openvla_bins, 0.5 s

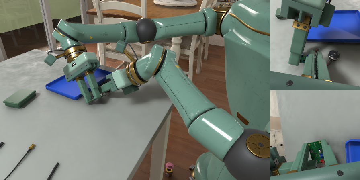R -127 20 618, 38 92 -9, -75 36 56, 29. L -98 -3 641, -77 32 55, 52 -19 83, 5. Camera 371, 2 -85 -52

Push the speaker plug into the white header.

128 128 128 128 128 128 0 130 133 128 128 128 128 0
